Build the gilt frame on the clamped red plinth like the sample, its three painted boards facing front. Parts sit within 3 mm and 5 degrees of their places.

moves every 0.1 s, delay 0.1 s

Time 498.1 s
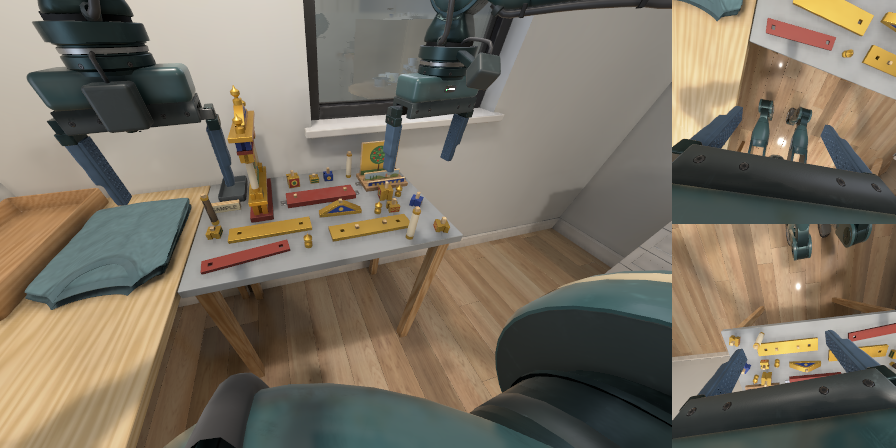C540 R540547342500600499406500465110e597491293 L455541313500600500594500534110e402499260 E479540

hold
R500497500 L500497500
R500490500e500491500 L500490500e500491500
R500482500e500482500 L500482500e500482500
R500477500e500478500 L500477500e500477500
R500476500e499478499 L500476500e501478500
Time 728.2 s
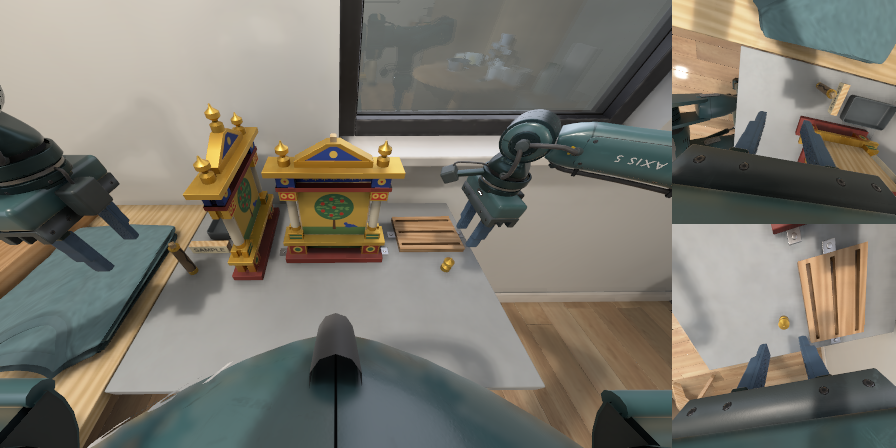C545 R573600329500600500501500600041e625534276 L422570303500600500500500600048e369534252 E500546

R500528501
R500519501
R500510500
hold
hold
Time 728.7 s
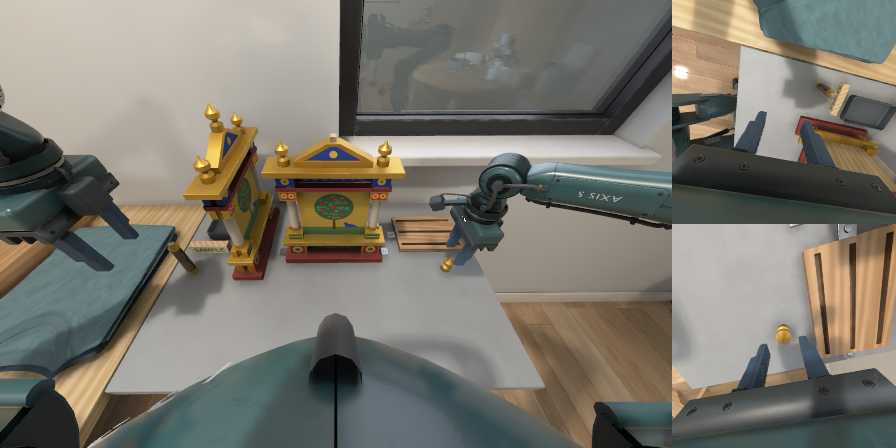C545 R573611329500600500501500600041e625538277 L422570303500600500500500600048e369534252 E500546

hold
hold
R500509500
R500520500
R500525499
R500524499
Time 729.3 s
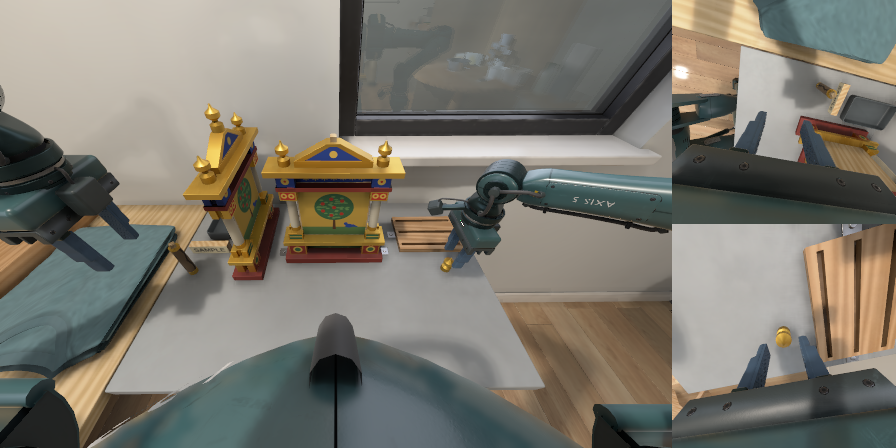C545 R573617329500600500501500600041e624540278 L422570303500600500500500600048e369534252 E500546

R500519499e496504507
R500513500500500499500
R500507500
hold
hold
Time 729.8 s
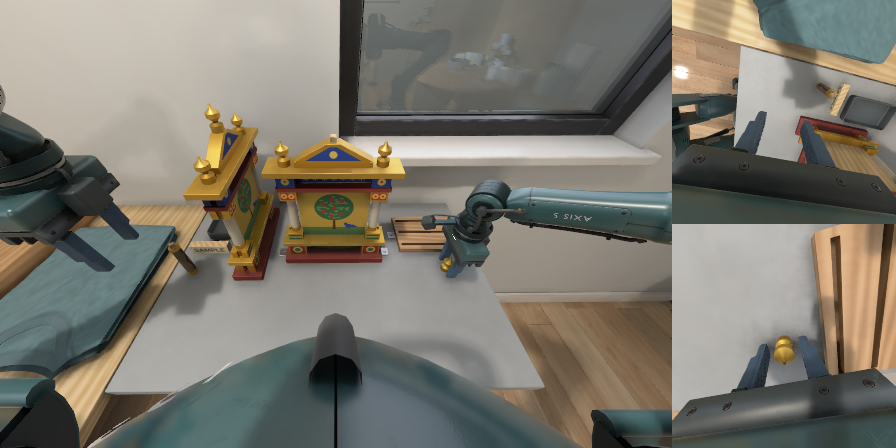C545 R573624329500600500501500600041e623542280 L422571303500600500500500600048e369534252 E500546

R500499500500500500472
hold
hold
hold
hold
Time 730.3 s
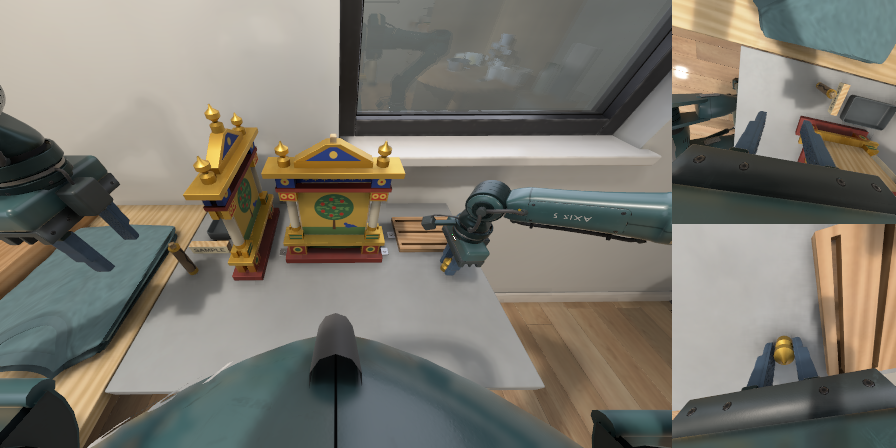C545 R573624329500600500501500600023e623542280 L422571303500600500500500600048e369534252 E500546

hold
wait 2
R498491499
R495480496
R487469490
R480462485
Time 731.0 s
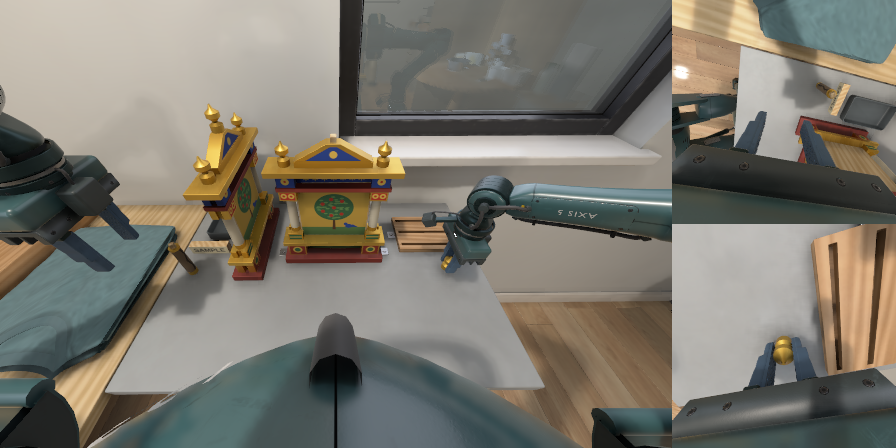C545 R572618328500600500501500600023e624539278 L422571303500600500500500600048e369534252 E500546

R475459480
R472458477
R470459476e492481507
R468459477499499501500e490479509
R468459480e486479512
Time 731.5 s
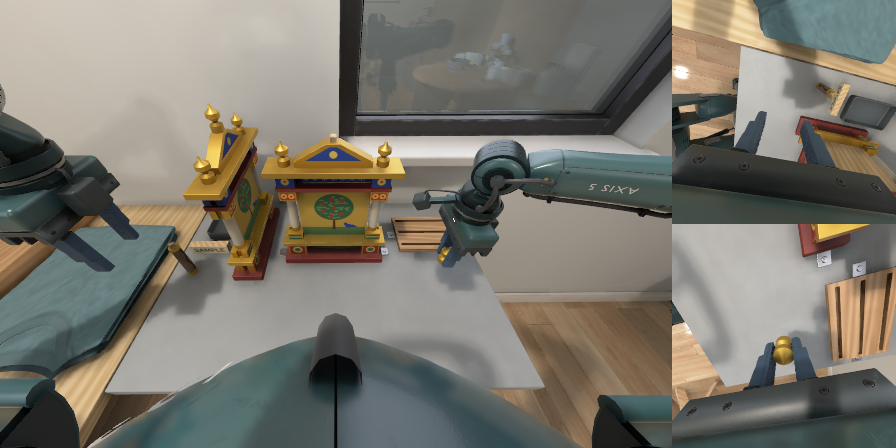C545 R557596316501600500501500600023e621530280 L422570303500600500500500600048e369534252 E500546

R467457484
R466456490
R466456497
R466456506
R467457514e467474517
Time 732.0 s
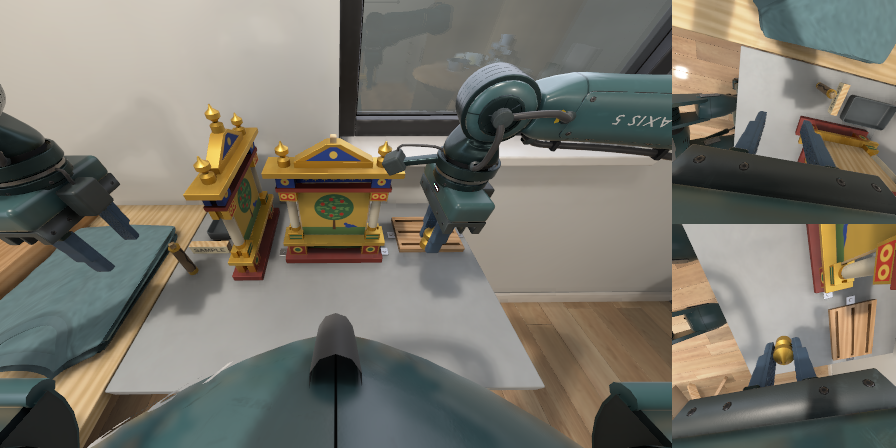C545 R539573311500600500500500600023e609517290 L422571303500600500500500600048e369534252 E500546

R469459522e465476515
R470462528e465480514
R471463531
R472464532
R473465533
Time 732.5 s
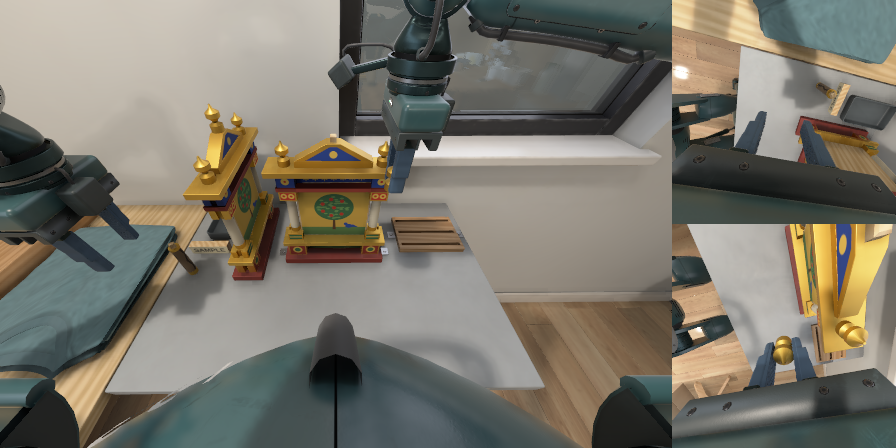C545 R523551325500600499500501600023e589506298 L422570303500600500500500600048e369534252 E500546

R473468533
R475474531
R478482527
R485495519
R492505511
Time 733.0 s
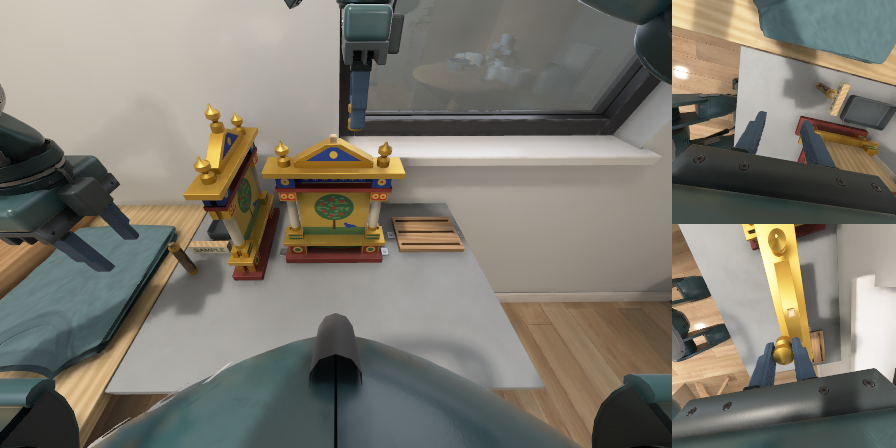C545 R509537341500600499500501600023e569503302 L422571303500600500500500600048e370534252 E500546

R497506506
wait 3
R500500500
hold
hold
R499500500
R497501500
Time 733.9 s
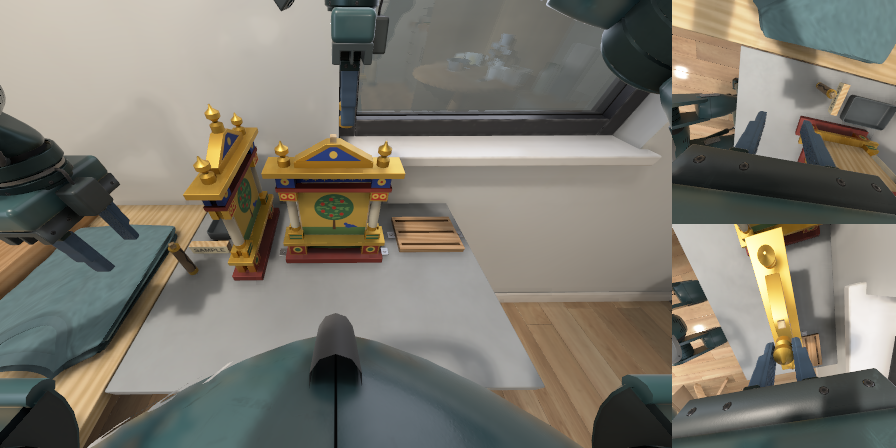C545 R508539343500600500500500600023e568504302 L422571303500600500500500600048e369534252 E500546

R495502500
R495502500
R495501500
R495501501
R495501501
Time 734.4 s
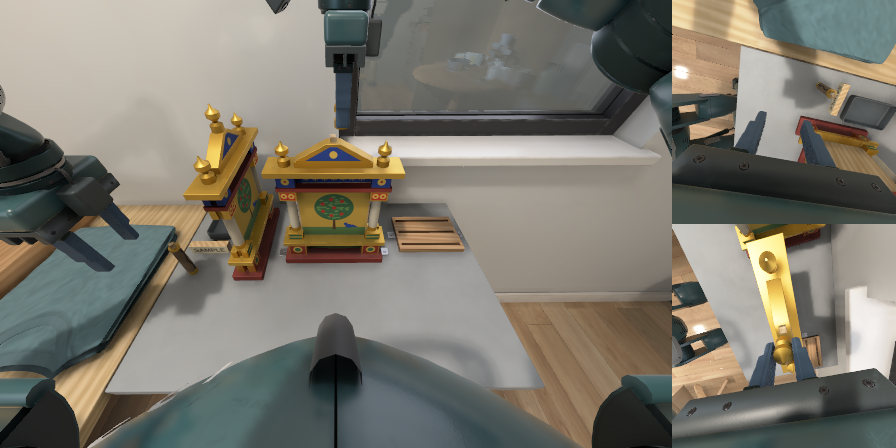C545 R506540343500600500500500600023e566504303 L422571303500600500500500600048e369534252 E500546

R495502500
R495502500
R496502500
R497503500
R498504500
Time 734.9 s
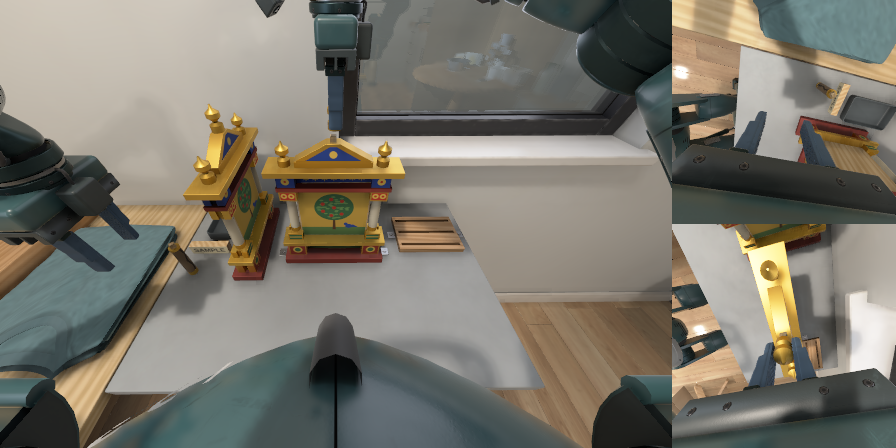C545 R503541343500600500500500600023e564504303 L422571303500600500500500600048e369534252 E500546

R499505500
R500505500
R501505500
R501505500
R500505500
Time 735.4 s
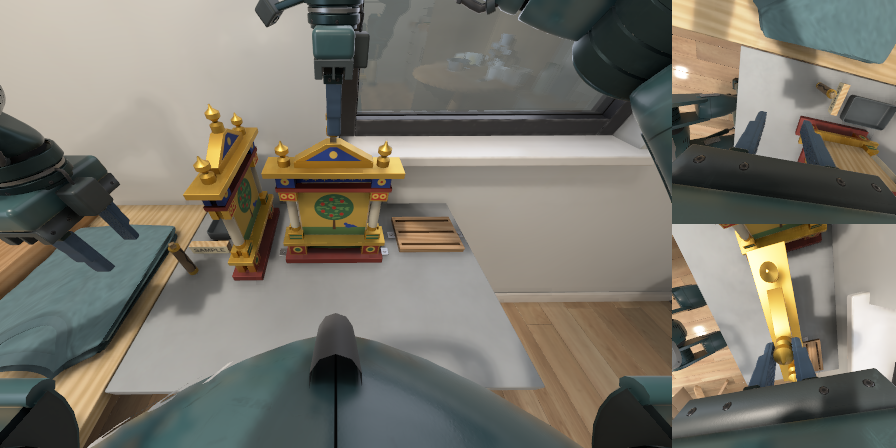C545 R503543343500600500500500600023e565506304 L422571303500600500500500600048e369534252 E500546

R500500500
hold
hold
hold
hold
hold
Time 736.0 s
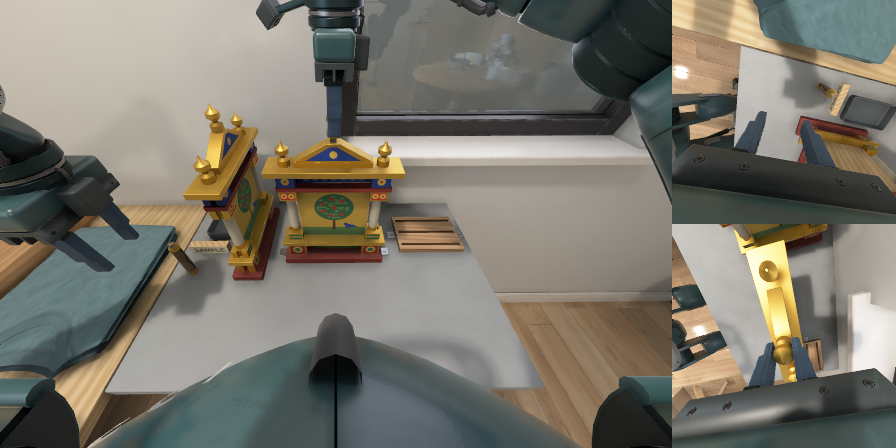C545 R503543343500600500500500600023e565506304 L422571303500600500500500600048e369534252 E500546

hold
R500501500500506500500
R500503500500512500500
R500505500500515500500
R500505500499516500500
R500505500499514499500
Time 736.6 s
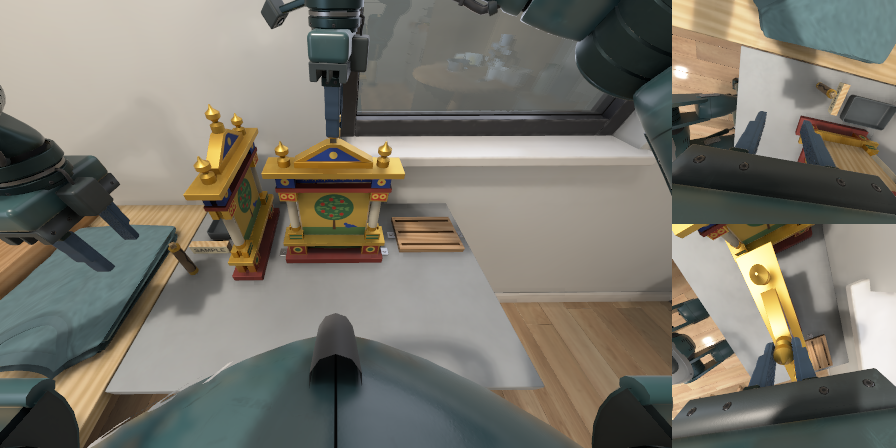C545 R503543343500600500520500598023e565505304 L422571304500600500500500600048e369534253 E500546

R500501501500494500500
hold
hold
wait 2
R500501500500499500500
R500502500500494500500
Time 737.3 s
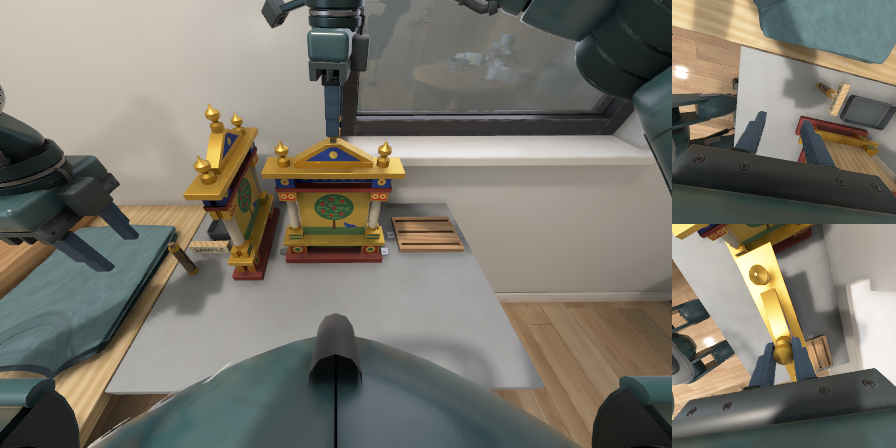C545 R503543343500600500515500599023e565505304 L422570303500600500500500600048e369534252 E500546

R500503501500491500500
R500504501500490500500
R500504500500489500500
R500504500500489500500
R500504501500489500500
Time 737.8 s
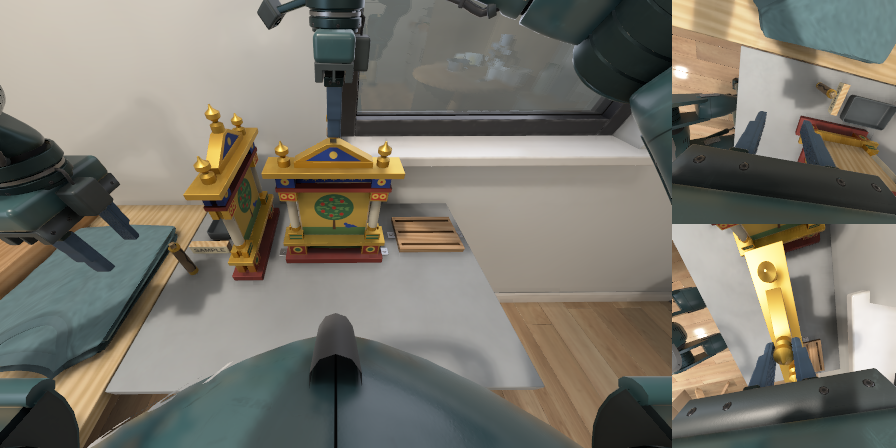C545 R503543343499600500498500600023e565506304 L422571303500600500500500600048e369534252 E500546

R500504501500489500500
R500503500500490500500
R500500500500490500500
R500502500500490500500
R500504500500489500500
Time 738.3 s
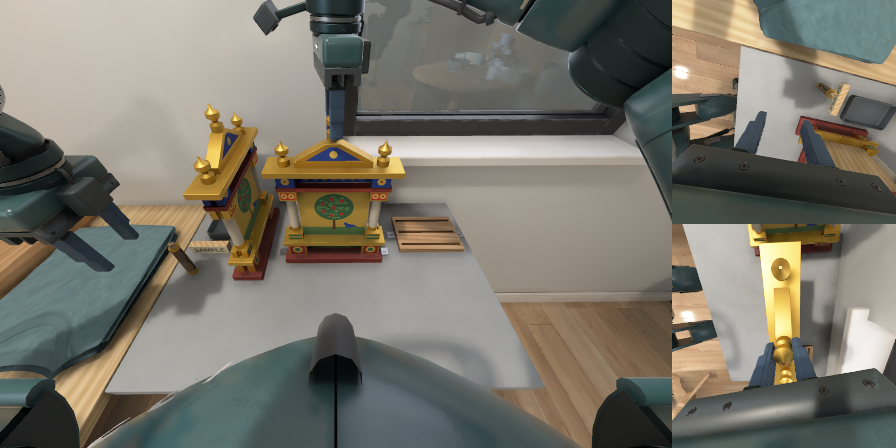C545 R503545344499600500479500598023e565507305 L422570303500600500500500600048e369534252 E500546

R500500500500501500500
hold
hold
R500500500
hold
R500500500500501500500
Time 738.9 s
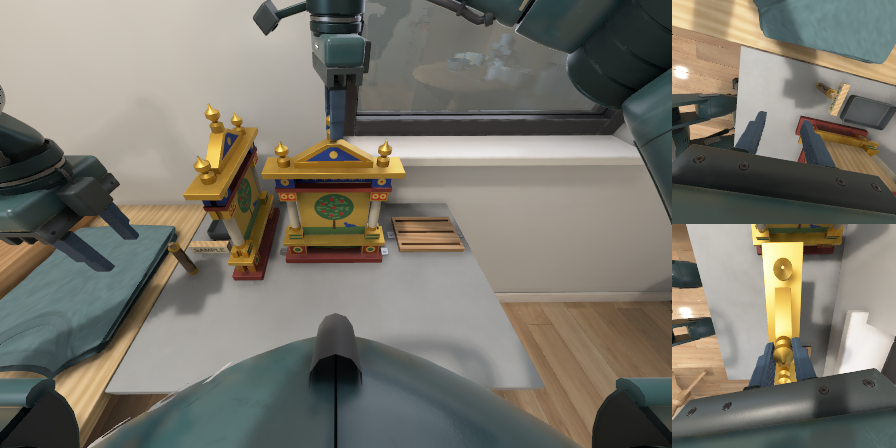C545 R503545344499600500478500598023e565508305 L422570303500600500500500600048e369534252 E500546

R500502500500505500500
R500503500500508500500
R500504500
R500504500
R500503500
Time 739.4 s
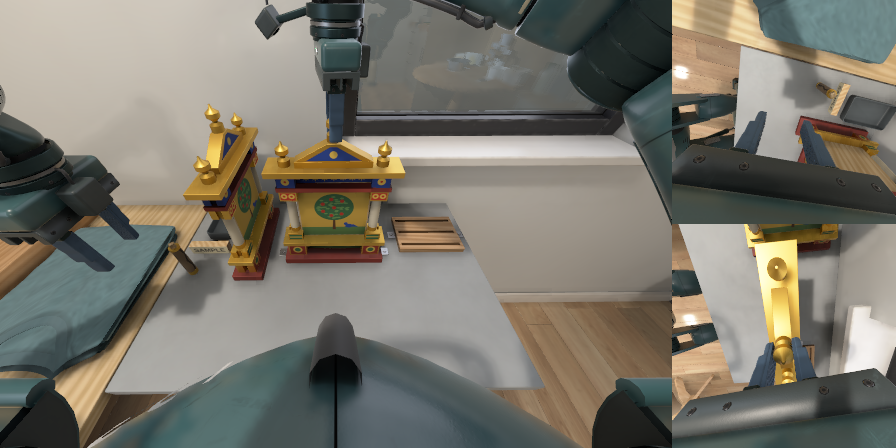C545 R503546343499600500486500599023e566508305 L422570303500600500500500600048e369534252 E500546

hold
hold
R500501501500501500513
R500500500
R500500500500500500500
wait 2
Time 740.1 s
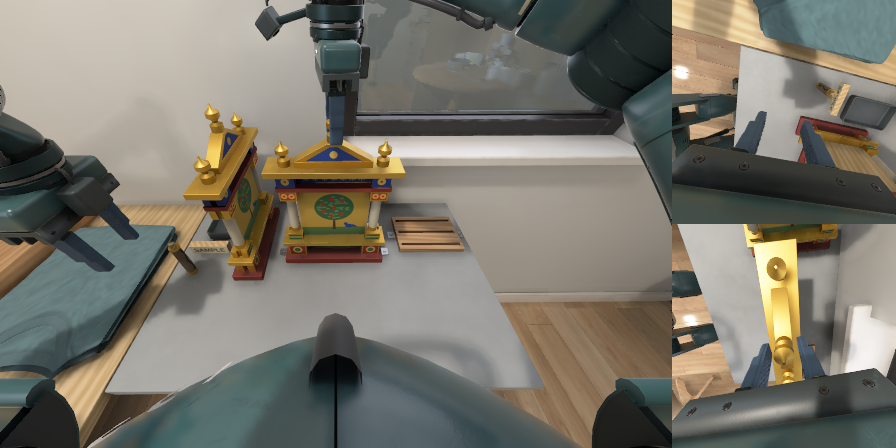C545 R503546343499600500486500599036e566508305 L422571303500600500500500600048e369534252 E500546

hold
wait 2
R500489500
R500478499
R501470497
R505469493500500500540e498481489
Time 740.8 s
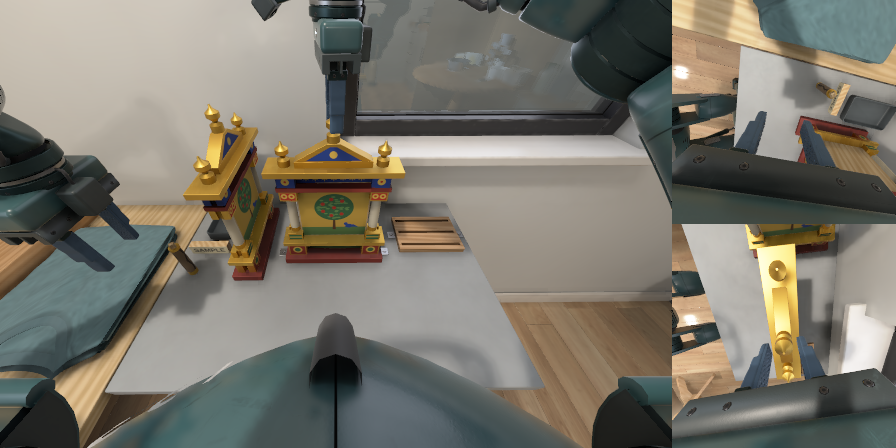C545 R503538343499600500486500599036e564504303 L422571303500600500500500600048e369534252 E500546

R515474482500500500540e516475483
R525482470500500500540e534479483
R532489462500500500534e544487484
R534493460e545494484
R530496463e540497484
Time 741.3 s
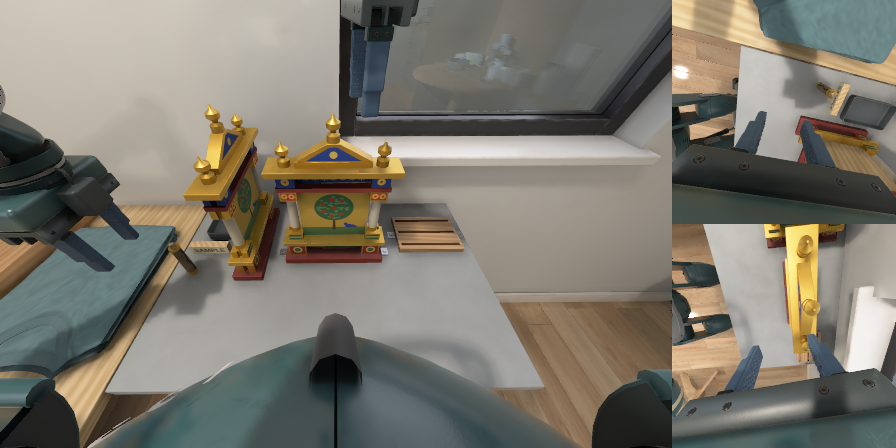C545 R516529327499600501486499599072e581496294 L422571303500600500500500600048e369534252 E500546

R526497468e532499485
R519499477e523500489
R513499485
R506500492
R502500497
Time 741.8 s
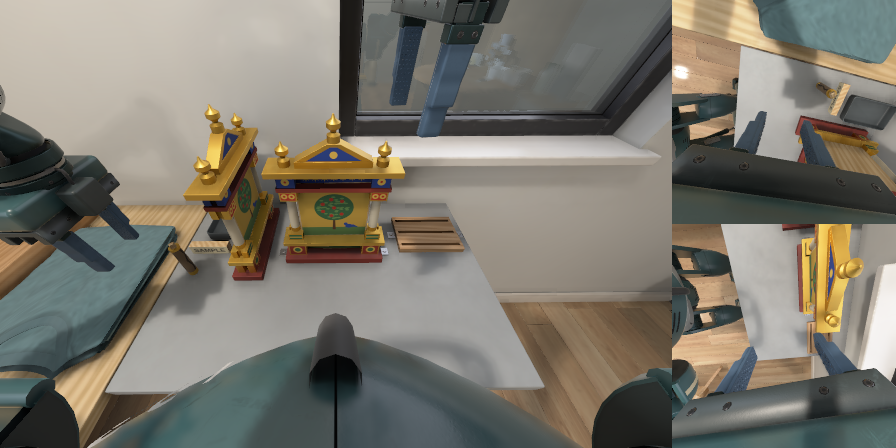C545 R525528316499600501487499599079e592495289 L422571303500600500500500600048e369534252 E500546

hold
hold
hold
hold
hold
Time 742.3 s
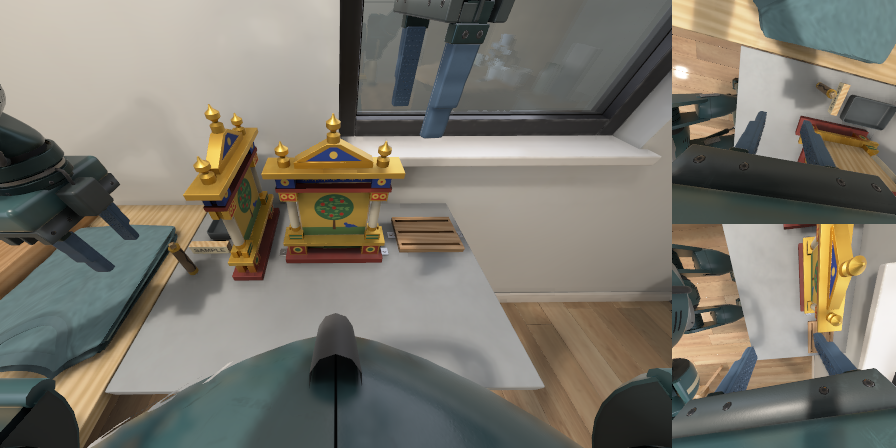C545 R525528316500600500487500599079e592495289 L422571303500600500500500600048e369534252 E500546

hold
hold
hold
hold
hold
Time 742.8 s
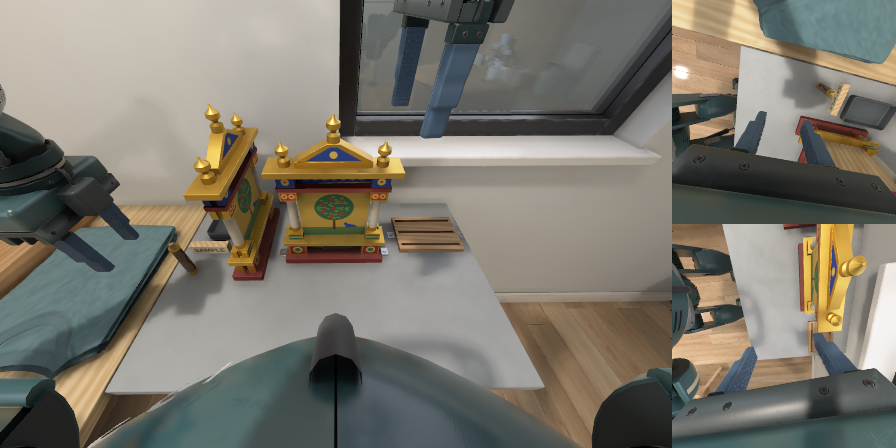C545 R525528316500600500487500599079e592495289 L422571303500600500500500600048e369534252 E500546

done
